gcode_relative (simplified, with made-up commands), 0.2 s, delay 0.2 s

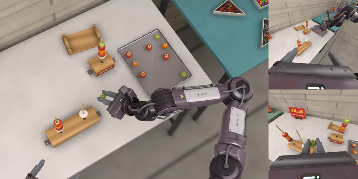R 572 -215 1061, 83 10 -54, 12 -99 0, 21. L 488 102 1174, 21 -81 -55, -95 -29 8, 110. Base. Camera 253 191 2405, 17 -35 -92, -78 -62 9

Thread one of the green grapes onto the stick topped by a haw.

T1 G91 G1 X2.1 Y41.4 Z14.2 A-0.1 B0.1 C5.4 S18.9
